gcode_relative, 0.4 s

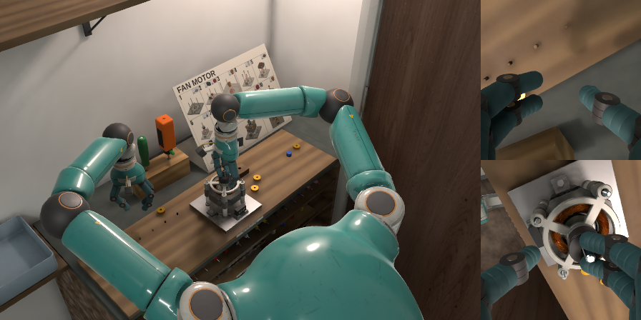R 482 -79 155, 3 -1 -100, 99 -14 3, 33, tips 0 -26 145, 12 24 145, -12 24 145. L 582 161 100, -2 -3 -100, 40 92 -3, 31, tips 0 25 145, 12 -24 147, -12 -24 147. Base. Camera -371 440 1046, 64 -42 -64, -56 -83 -1

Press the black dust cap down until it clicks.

T1 G91 G1 X1.4 Y-0.7 Z18.4 A0.0 B0.0 C0.0 S37.7
T1 M100 (index) 0.0 1.2 0.2
T1 M100 (middle) 0.0 1.1 0.8
T2 G91 G1 X0.0 Y0.0 Z0.0 A0.0 B0.0 C0.0 S31.0
